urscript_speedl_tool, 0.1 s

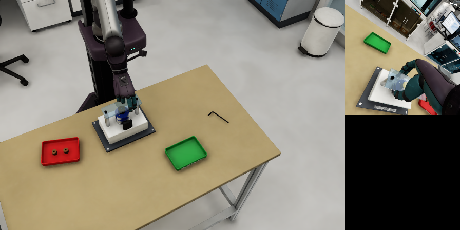R -116 1092 871, 1 100 1, 33 0 -94, 52, tips 15 11 125, 23 77 125, 6 80 126, -10 43 56, -22 42 51. Base. Camera 1255, 4 80 60, 100 -5 0

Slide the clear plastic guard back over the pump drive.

speedl(in_tool([0.000, 0.002, 0.011, 0.00, 0.00, 0.00]), a=5)
rq_move(157)
set_thumb([0.000, 0.000, 0.000])
set_index([0.000, 0.000, 0.000])
set_middle([0.000, 0.000, 0.000])
set_ring([0.000, 0.000, 0.000])
set_little([0.000, 0.000, 0.000])
set_base([0.000, 0.000, 0.00])
